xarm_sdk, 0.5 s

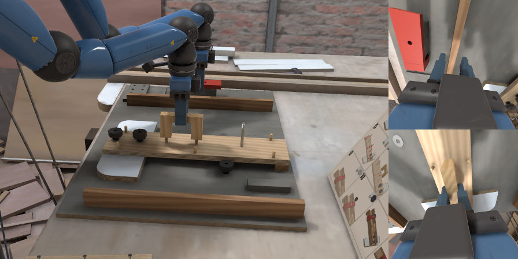R 409 237 920, 0 0 -100, 13 -99 0, 21. L 391 545 894, 0 0 -100, 16 -99 0, 35. Base. Camera 654 -749 1411, -19 87 -46, 98 22 2
right.set_servo_cartesian([409.1, 237.4, 920.3, 179.8, 0.1, 7.6])
right.set_gripper_position(191)
left.set_servo_cartesian([391.5, 545.4, 893.6, -179.8, 0.2, 9.1])
left.set_gripper_position(313)
base.move(0.0, 0.0, 0.0)

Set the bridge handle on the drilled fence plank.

right.set_servo_cartesian([409.4, 237.6, 914.1, 179.8, 0.0, 7.6])
right.set_gripper_position(0)
left.set_servo_cartesian([391.4, 545.5, 893.6, -179.9, 0.2, 9.1])
left.set_gripper_position(319)
base.move(0.0, 0.1, 0.0)
